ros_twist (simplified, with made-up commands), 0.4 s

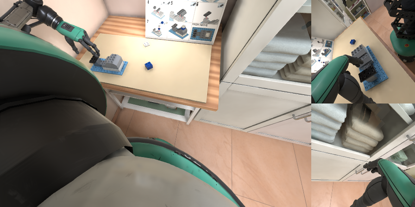R 527 -359 115, -1 0 -100, 99 -17 -1, 96, tips 15 -12 123, 21 106 124, 4 106 125, -13 107 122, -28 104 102. L 299 631 90, 0 0 -100, -36 93 0, 96, tips 15 12 123, 24 -107 124, 6 -106 125, -10 -40 66, -21 -39 59. Base. Camera 112 39 466, 33 30 -90, 56 -82 -8

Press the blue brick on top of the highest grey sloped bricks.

right_twist: {linear: {x: 0.000, y: 0.000, z: 0.000}, angular: {x: 0.00, y: 0.00, z: 0.00}}
right_gripper: {position: 0.096}
right_thumb: {thumb_x: 0.000, thumb_y: 0.000, thumb_z: 0.000}
right_index: {index_x: 0.000, index_y: 0.000, index_z: 0.000}
right_middle: {middle_x: 0.000, middle_y: 0.000, middle_z: 0.000}
right_ring: {ring_x: 0.000, ring_y: 0.000, ring_z: 0.000}
right_little: {little_x: 0.000, little_y: 0.000, little_z: 0.000}
left_twist: {linear: {x: 0.015, y: -0.028, z: 0.032}, angular: {x: 0.00, y: 0.00, z: 0.07}}
left_gripper: {position: 0.090}
left_thumb: {thumb_x: 0.000, thumb_y: -0.030, thumb_z: 0.005}
left_index: {index_x: 0.001, index_y: 0.015, index_z: 0.004}
left_middle: {middle_x: 0.000, middle_y: 0.016, middle_z: 0.000}
left_ring: {ring_x: 0.000, ring_y: 0.000, ring_z: 0.000}
left_little: {little_x: 0.000, little_y: 0.000, little_z: 0.000}
cmd_vel: {linear: {x: 0.000, y: 0.000}, angular: {z: 0.000}}
